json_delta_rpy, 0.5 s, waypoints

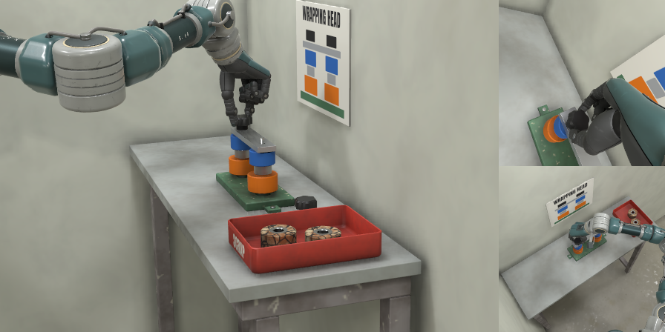R 561 -323 132, -1 0 -100, 95 30 -1, 15, tips 15 26 124, 16 68 125, 6 44 66, -10 41 59, -22 40 53. Base. Camera -349 -1557 455, 58 77 -26, 79 -61 -3

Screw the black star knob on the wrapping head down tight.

{"arm": {"position": {"x": 0.7, "y": -0.1, "z": 0.2}, "rotation": {"roll": 0.0, "pitch": -0.2, "yaw": -40.3}, "grip": 0.00, "thumb": {"thumb_x": 4.5, "thumb_y": 37.5, "thumb_z": -16.6}, "index": {"index_x": 6.5, "index_y": -40.3, "index_z": -19.6}, "middle": {"middle_x": 0.0, "middle_y": 1.0, "middle_z": -2.9}, "ring": {"ring_x": 0.0, "ring_y": 1.1, "ring_z": -2.7}, "little": {"little_x": -0.1, "little_y": 1.3, "little_z": -2.0}}, "base": {"forward": 0.1, "left": 0.1, "turn_left": 0.0}}
